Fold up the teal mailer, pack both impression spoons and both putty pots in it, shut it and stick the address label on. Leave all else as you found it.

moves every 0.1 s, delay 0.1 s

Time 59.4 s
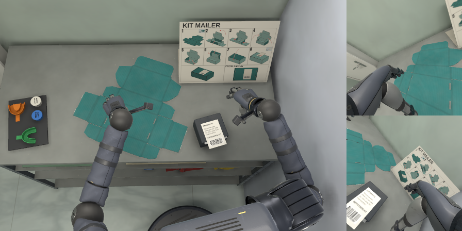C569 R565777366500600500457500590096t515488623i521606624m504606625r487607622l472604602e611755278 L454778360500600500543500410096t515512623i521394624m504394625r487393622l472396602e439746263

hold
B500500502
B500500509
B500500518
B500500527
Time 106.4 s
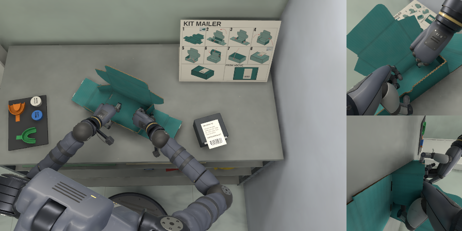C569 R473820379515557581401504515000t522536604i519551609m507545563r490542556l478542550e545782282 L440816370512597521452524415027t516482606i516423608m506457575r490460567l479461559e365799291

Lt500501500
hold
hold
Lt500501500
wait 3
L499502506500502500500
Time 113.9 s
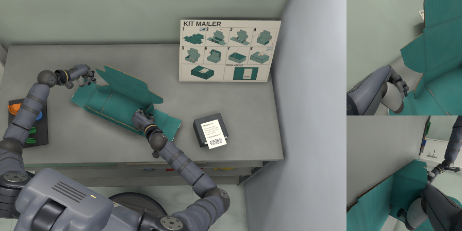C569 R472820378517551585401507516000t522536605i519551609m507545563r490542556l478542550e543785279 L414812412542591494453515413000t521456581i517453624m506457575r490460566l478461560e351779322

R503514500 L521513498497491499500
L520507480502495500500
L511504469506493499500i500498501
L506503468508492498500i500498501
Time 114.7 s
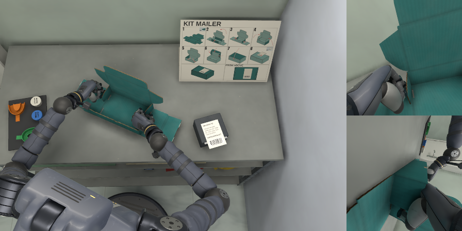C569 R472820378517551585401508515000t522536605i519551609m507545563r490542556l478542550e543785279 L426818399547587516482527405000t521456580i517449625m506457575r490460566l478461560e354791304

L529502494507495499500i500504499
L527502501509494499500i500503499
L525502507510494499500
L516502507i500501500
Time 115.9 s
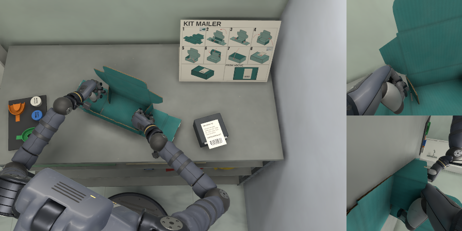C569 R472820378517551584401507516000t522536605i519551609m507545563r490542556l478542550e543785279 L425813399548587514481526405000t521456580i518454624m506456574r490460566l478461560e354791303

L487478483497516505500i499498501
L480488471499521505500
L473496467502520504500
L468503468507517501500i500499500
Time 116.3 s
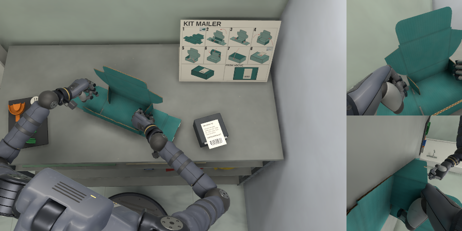C569 R472820378517551585401507515000t522536605i519551609m507545563r490542556l478542550e543785279 L418804390543590502458522412000t521456580i517453624m506456574r490460566l478461560e341781307

L464508470510513497500e463476461
L472520479509507496500e480490465
L490537494i500498501
L504538509500501500500i500498501
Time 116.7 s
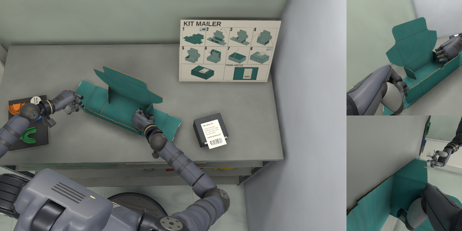C569 R472820378517551585402508516000t522536605i519550609m507545563r490542556l478542550e543785279 L405810379546588507446534423000t521456580i518454624m506456574r490460566l478461560e326771293

L511521520496500503500
L515506525493500505500i499498501
L521500525491500506500
L526500519491500507500i499497501
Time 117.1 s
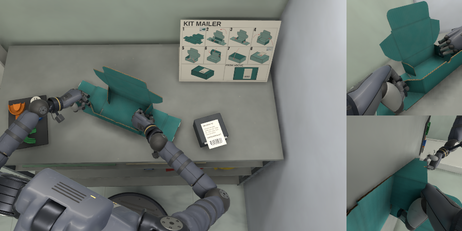C569 R472820378517551585401508516000t522536605i519550609m507545563r490542556l478542550e543785279 L410817386542591500444526422000t521456580i518454624m506456574r490460566l478461560e333777299

L529500512491500507500
L529501504492500506500i499497501
L527501498492499506500
L524500492491499506500i499498501
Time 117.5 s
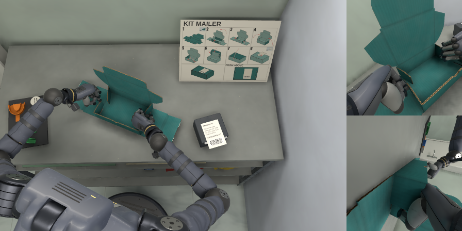C569 R472820378517551584401507515000t522536605i519550609m507545563r490542556l478542550e543785279 L422817389534593488442511419000t521456580i517452625m506456574r490460566l478461560e342779312

L521498487490500507500
L516498485490500508500
L511498484490500508500
L506499484491500506500i500499500
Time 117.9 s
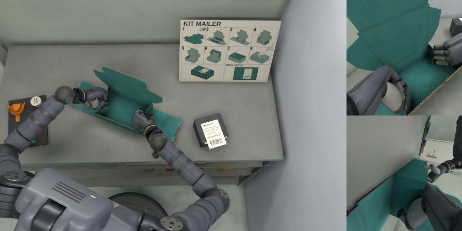C569 R472820378517551585401507515000t522536605i519550609m507545563r490542556l478542550e543785279 L429816382524594475443493418000t521456580i517451625m506456574r490460566l478461560e348780318

L503501486492500505500
L500502496497501502500
L498502514505501496500i499497501
L493503525511500492500
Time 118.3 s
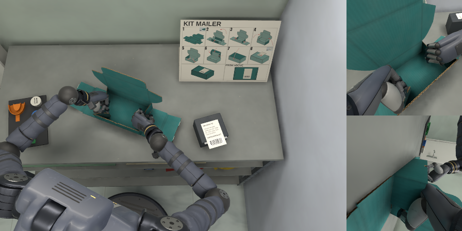C569 R472820378517551585401507515000t522536605i519550609m507545563r490542556l478542550e543785279 L430816378519593469443485419000t521456580i517453624m506456574r490460566l478461560e349779320

L486504526513500490500i499497501
L481502522512500491500i500501500
L479497517509499494500
L483487511506499495500
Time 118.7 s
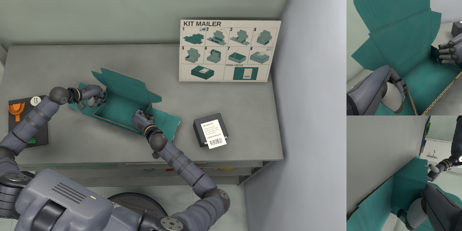C569 R472820378517551584402508516000t522536605i519550609m507545563r490542556l478542550e543785279 L424816388532594486442507419000t521456580i517452625m506456574r490460566l478461560e345780315

L487474507504500497500
L490470505504506500500
L492473507506516503500
L487483512507523505500
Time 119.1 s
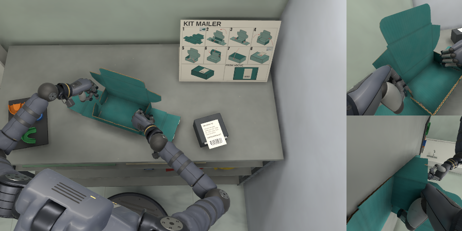C569 R472820378517551584402508516000t522536605i519549608m507545563r490543556l478542550e543785279 L419805390533594491437515423000t521456580i517452625m506456574r490460566l478461560e340775314

L477493517508525504500
L469500520508526502500
L464504521509526501500
L472504517508520500500
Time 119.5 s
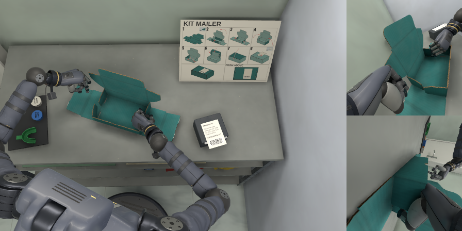C569 R472820378517551584401507515000t522536605i519549608m507545563r490543556l478542550e543785279 L408802397525596492413519454000t521456580i517452625m506456574r490460566l478461560e340770321

L487503510504510500500
hold
hold
hold
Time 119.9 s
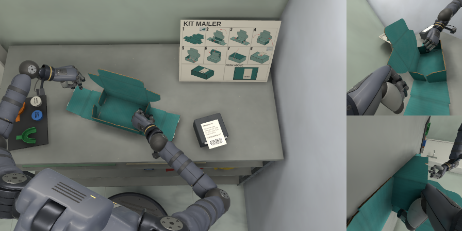C569 R472820378517551584401507515000t521536605i519549608m507545563r490542556l478542550e543785279 L402802400524597494408521467000t521456580i517452625m506456574r490460566l478461560e342768324

L500502502
hold
Lt500499505i500494502m500500503
Lt498505525i500477505m499497518
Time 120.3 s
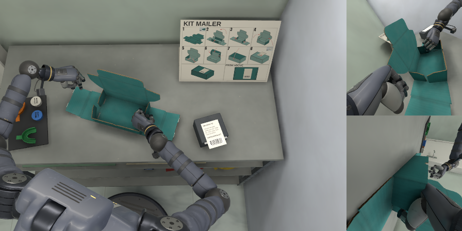C569 R472820378517551584401507515000t521536605i519549608m507545563r490542556l478542550e543785279 L402802399524597494408521467000t521456581i517452625m506456574r490460566l478461560e342768324

Lt496527541i500458503m499481539
Lt495551535i503453498m500449545l501500499
Lt496547516i503468496m501448530
Lt498530500i503482496
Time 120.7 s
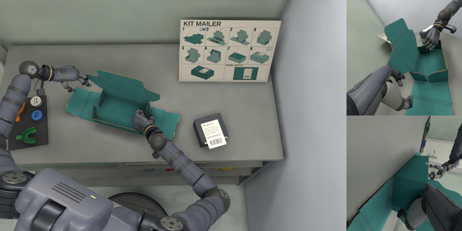C569 R472820378517551585401508515000t521536605i519549608m507545563r490542556l478542550e543785279 L402802400524597494408521467064t516493626i519406627m505423623r490460566l478461560e342768324

Li505493498m502476499
Lm502481497
Lm502485496
Lm501492497
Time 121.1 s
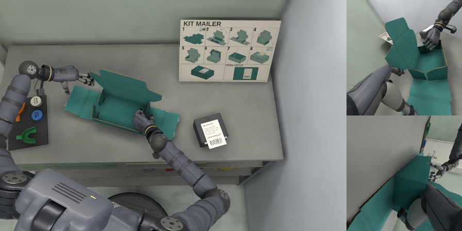C569 R472820378517550585401507515000t521536605i519549608m507545563r490542556l478542550e543785279 L402802399524597494408521467096t515512623i524396625m506390625r490460566l478461559e341768324

L502502501499498501500t500491501i500505500m500505499
L502500493499489502500t500489501i500512500m500517501
L502499485499479504500t500486501i500510500
L503497481498475504500t500488500i500506499m500514501
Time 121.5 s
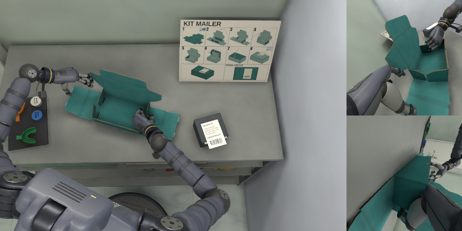C569 R472820378517550585401507515000t521536605i519549608m507545563r490542556l478542550e543785279 L402802398523597495410520460089t515504624i524403627m506397625r490460566l478461559e339768321

L503497482498474504500t500488500i500509499m500513500
L505499482498474504500t500489500i500510500m500512500
L506500481498475504500t500495500i500510500m500511500
L507503480498475505500t500497500i500505500m500505500e498507487
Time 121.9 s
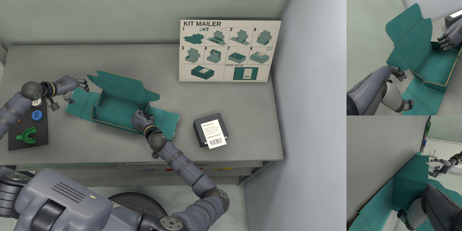C569 R472820378517550585402508516000t521536605i519549608m507545563r490542556l478542550e543785279 L403801388517599502434513426056t515488625i524417626m507416625r490460566l478461559e328764311

L507507480498475507500t500501500i500500499m500501500
L510513480498475509500t501489499i499505499m500505499r500500498l501499499
L512518482498477510500t500498500i500502500m500502500r501500500l501499500
L509522490499486506500t500489499i500507500m500506499r500500499l500500499
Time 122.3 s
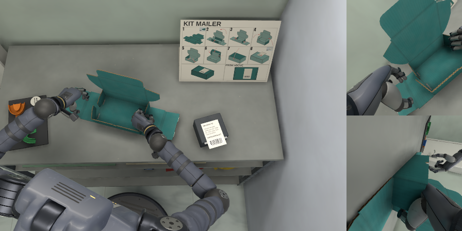C569 R472820378518550585402508516000t521536605i519549608m507545563r490542556l478542550e543786279 L406804378505600504464506407044t516482624i523422625m506422625r490460565l479461559e330770306

L505523498t499504500i500499500m500499500r500500501l500500501
L502525502499500501500i500498500
L503523502
L511514499
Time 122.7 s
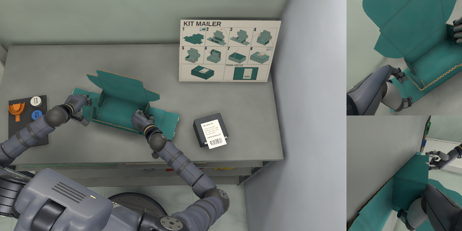C569 R472820378518550585402508516000t521536605i519549608m507545563r490542556l478542550e543786279 L408814377501600504471504404046t515484624i523423625m507422625r490460566l479461560e335777304

L518505496
L522501496
L522501496
L522501497
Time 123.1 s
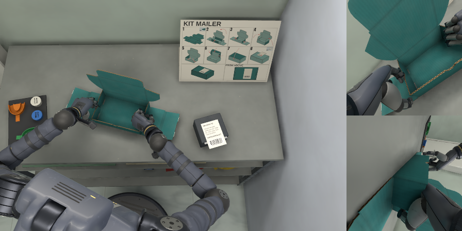C569 R472820378517550585402508516000t521536605i519549608m507545563r490542556l478542550e543786279 L415816374501600504471504404048t514485624i523422625m507422625r490460566l479461560e340782305

L519501498
L512501500t503498500
L505501502t503496500
Lt503496500
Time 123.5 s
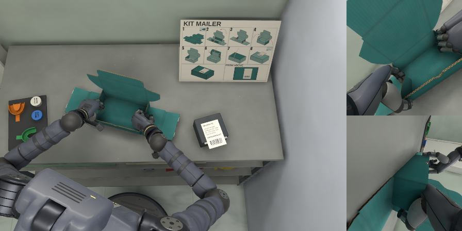C569 R472820378517550585402508516000t521536605i519549608m507545563r490542556l478542550e543785279 L421816373501600504471504404051t513488624i523422625m507422625r490460566l479461560e346785306

Lt504495500
Lt502491500i500503500m500503500r500500499l500500499
L501501502t502477497i499510499m499509498r500500497l500500498
L501502501t504463491i499517497m499515496l501500497
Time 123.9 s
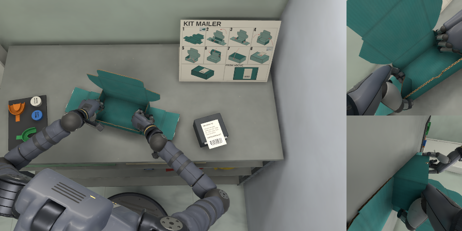C569 R472820378517550585402508516000t521536605i519549608m507545563r490542556l478542550e543785279 L421816373501600504471504404047t514486624i523423625m506424625r490460566l478461559e346785306

L502501501t505460487i499517496m499515495r500500497
L504501500t505468487i499515496m500512496r500500497l501499497
L507501499t505476490i499516495m500512497r500500497
L509501498t505482493i499514496m500509499r500500497l500500498
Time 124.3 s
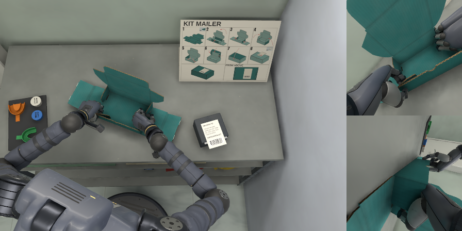C569 R473820378518550585402508517000t521535605i519549609m507545563r490542556l478542550e543786279 L421816371501600504471504404001t512458618i522441622m506442619r490460562l479460555e346786306

L510501497t507481492i498513496m500509498r500500497l500500498
L511501496t508477490i498514495m500510496l500499498
L512501495t509475489i498515495m499511496r500499497l500499498
L513501495t510473487m499512495l500499498
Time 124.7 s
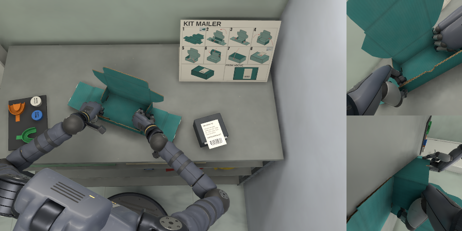C569 R473820378518550585402508516000t521535605i519549609m507545563r490542556l478542550e543785279 L422816370500600504472504404000t511460621i522445623m506446621r490460558l479459553e348787305

R501514500 L512501495t509470485m499511496
L511501496t509469484i498514494m500511495r500499499l500499499
L511501497
L511501497
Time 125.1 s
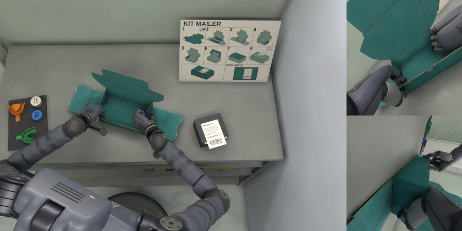C569 R473820379518549585402508516000t521535605i519549609m507545563r490542556l478542550e543785279 L424816368500600504472504404000t510461621i523446624m504448622r490458556l478458551e348788305

L510500497r499499499
L509500498
hold
R499513499
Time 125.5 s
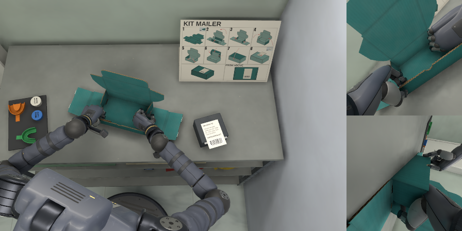C569 R473820379518548586402508516000t521535605i519549609m507545563r490543556l478542550e543785278 L424816367500600504472504404000t510461622i523445624m504448622r490458556l478458551e349788304

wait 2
L507500502t506477491i498510496m501507496
L507500503t502493498i499503499m500502499
L506500504t500501500i500499500m499499500
R499513499 L504499506t501501499i501497500m499497500
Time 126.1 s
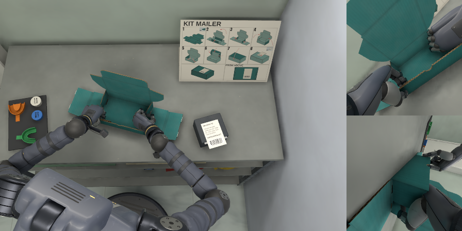C569 R473820379518548586402508516000t521535605i519549609m507545563r490542556l478542550e543786278 L425816367500600504472504404002t508464622i522446624m505448622r490457556l478458551e349788304

L501499507t502501499i501496500m500496500
L498500507t502500499i500495500m500495501r500500501
L497500507t505509500i501484501m500485502r500503503l500501501
L496500507t506516501i501477501m501480503r500502506l501502505
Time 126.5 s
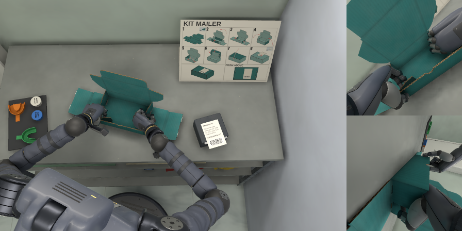C569 R473820379518549585402508516000t521535605i519549609m507545563r490542556l478542550e543786278 L425816368501600504471504404016t510472623i523439624m504443623r490458556l478458551e349788305

L495500507t506516501i500479500m502483502r500501504l500501504
L494501507t503509501i500493500r500500506l501501505
L493501507t500501500i500501500m501496500r500499504l501501504
L492501507t499497500
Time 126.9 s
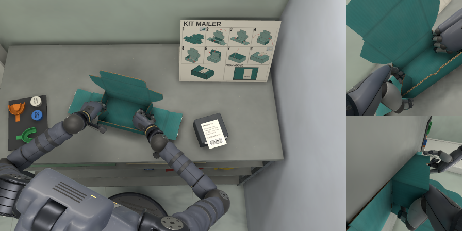C569 R473820379518549585402508516000t521535605i519549609m507545563r490542556l478542550e543786278 L423816371501600504471504404052t516488624i524418625m506423625r490460563l478460557e348787306

L494502506r500500502
L498502506l500500501
L500501505
L500500504
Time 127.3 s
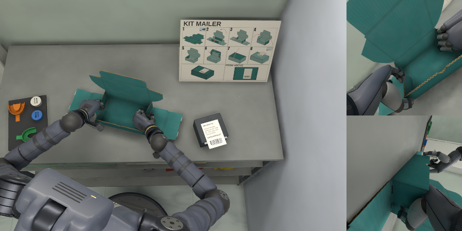C569 R473820379518549585402508516000t521535606i519549609m507545563r490542556l478542550e543786278 L421816373501600504471504404050t515487624i524421625m506422625r490460566l479461559e346786306

L494497505t500496500i500501500m500501500
L488492505t500489499i499504500m500504499r500500498l500500499
L490481504t501482498i499508500m500507499r500500497l501500497
L494474502t500502500i500500501m500498500r500500501l500500501
